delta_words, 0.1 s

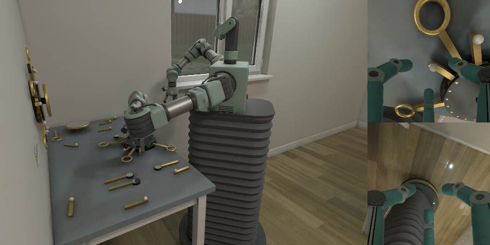R -80 481 1626, 0 100 0, 94 0 33, 48, tips 0 -32 146, 28 16 146, -27 16 146. L -205 513 1026, 1 100 0, -97 1 25, 63, tips 0 44 147, 32 -19 146, -32 -19 146. Base. Camera 1404, 0 35 94, 100 -1 0

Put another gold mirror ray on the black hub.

R right 1 tipaway 0 close 1t500500500i500500499m500499500 L right 32 up 8 near 41 ccw 9 close 2t500495499i500500500m500500500 B500500500
